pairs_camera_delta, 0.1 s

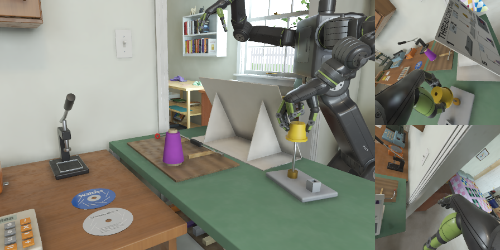R 121 -451 1346, 1 97 24, -100 -1 9, 96, tips 15 -12 123, 21 106 124, 4 106 125, -13 107 122, -28 104 102. L 302 4 783, 1 97 26, 93 9 -37, 36, tips 15 -20 124, 24 -70 125, 7 -72 125, -10 -43 56, -22 -42 51. Base. Camera 361, -1 -97 -24

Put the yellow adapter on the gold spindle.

R: position x=+0 y=+0 z=+0 rotation rx=+0.0 ry=+0.0 rz=-0.1 | L: position x=-1 y=+4 z=+3 grip=-15 thumb thumb_x=+2 thumb_y=-15 thumb_z=-3 index index_x=-1 index_y=+7 index_z=-1 middle middle_x=+0 middle_y=+7 middle_z=-2 ring ring_x=+0 ring_y=+1 ring_z=+0 little little_x=+1 little_y=+0 little_z=+0
